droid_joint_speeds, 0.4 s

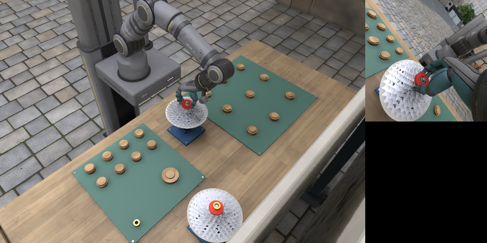R joints 0 32 -1 78 -7 106 168, 429 -38 157, 0 0 -100, -98 -20 1, 32, tips 13 17 104, 21 61 105, 5 62 105. Torso joints 503. Base. Camera 915 -550 892, -45 46 -77, 70 71 1

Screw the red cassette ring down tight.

[0.00, 0.00, 0.00, -0.01, 0.00, 0.00, 0.00, 0.54, -0.003, -0.088, 0.031, 0.006, 0.051, 0.012, 0.002, 0.052, 0.018, 0.000, 0.000, 0.000, 0.000]
